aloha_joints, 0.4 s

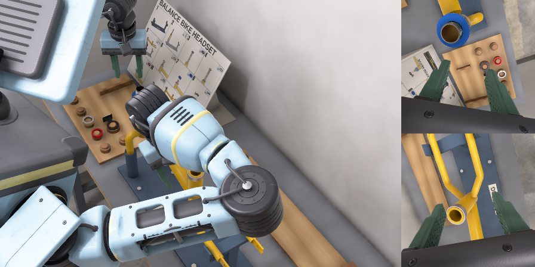R joints 135 45 -97 133 -86 101 16, 382 -219 335, 18 -27 -95, -92 31 -26, 65. L joints 120 28 -80 92 -84 99 -73, 519 114 352, 0 -6 -100, -66 75 -4, 49. Torso joints 427. Base. Camera -160 -758 1276, 51 46 -73, 68 -73 2
[2.090, 0.494, -1.402, 1.607, -1.459, 1.728, -1.282, 0.45, 2.361, 0.787, -1.700, 2.329, -1.493, 1.759, 0.282, 0.59, 0.427, 0.000, 0.000, 0.000]

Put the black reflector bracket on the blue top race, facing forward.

[1.969, 0.707, -1.393, 1.660, -1.497, 1.611, -1.216, 0.45, 2.361, 0.786, -1.700, 2.328, -1.493, 1.760, 0.282, 0.59, 0.427, 0.000, 0.000, 0.000]
